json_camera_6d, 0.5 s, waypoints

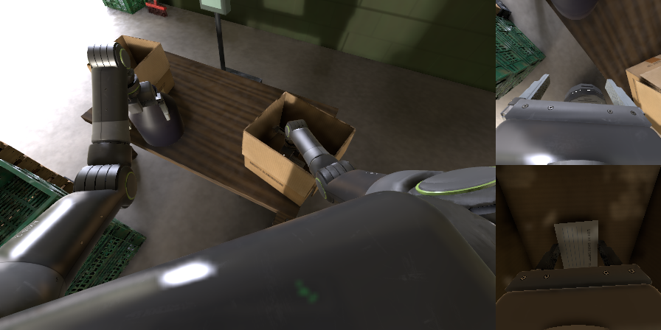R 179 -27 944, 0 50 87, 60 -69 40, 76. L -317 -142 656, -1 47 88, 95 -27 15, 110. Camera 849, 0 -50 -87
{"right": {"position": [0.179, -0.027, 0.944], "rotation": [-0.802, -0.518, 0.298, 0.597, -0.695, 0.401], "gripper": 0.076}, "left": {"position": [-0.317, -0.142, 0.656], "rotation": [-0.309, -0.840, 0.446, 0.951, -0.268, 0.155], "gripper": 0.110}}

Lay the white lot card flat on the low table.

{"right": {"position": [0.179, -0.123, 0.780], "rotation": [-0.795, -0.549, 0.258, 0.606, -0.701, 0.375], "gripper": 0.075}, "left": {"position": [-0.317, -0.142, 0.656], "rotation": [-0.309, -0.840, 0.446, 0.951, -0.268, 0.154], "gripper": 0.110}}
